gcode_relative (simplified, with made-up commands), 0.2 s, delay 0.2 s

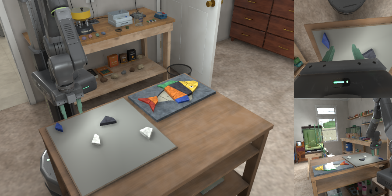R 429 -133 70, 0 1 -100, 10 100 1, 56. Base. Camera 1300 -426 719, -65 52 -56, 64 77 -3

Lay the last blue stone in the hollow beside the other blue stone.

G91 G1 X-4.2 Y-16.1 Z-3.8 A0.0 B0.0 C-3.2 S56.5
